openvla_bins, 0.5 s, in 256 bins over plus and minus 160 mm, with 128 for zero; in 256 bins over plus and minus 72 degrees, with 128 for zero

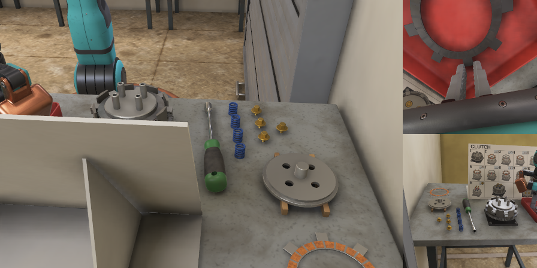R -302 21 572, 0 79 61, 56 -50 66, 13. Camera 391, 0 -79 -61

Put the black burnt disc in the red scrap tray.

128 130 129 128 128 128 57
